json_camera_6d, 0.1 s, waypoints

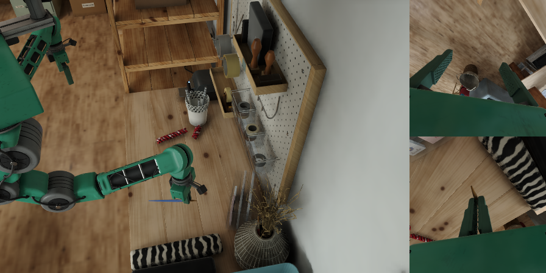R -61 236 1301, 10 69 71, -32 70 -64, 5. L -620 -274 1605, 0 68 74, 58 60 -55, 104. Base. Camera 1248, 0 -68 -74
{"right": {"position": [-0.061, 0.236, 1.301], "rotation": [0.943, 0.162, -0.292, -0.318, 0.702, -0.638], "gripper": 0.005}, "left": {"position": [-0.620, -0.274, 1.605], "rotation": [0.815, -0.429, 0.391, 0.580, 0.598, -0.553], "gripper": 0.104}, "base": [0.000, 0.000, 0.000]}

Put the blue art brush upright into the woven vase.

{"right": {"position": [-0.009, 0.206, 1.206], "rotation": [0.839, -0.130, -0.529, -0.298, 0.705, -0.644], "gripper": 0.000}, "left": {"position": [-0.620, -0.274, 1.605], "rotation": [0.815, -0.429, 0.391, 0.580, 0.598, -0.553], "gripper": 0.104}, "base": [0.000, 0.000, 0.000]}
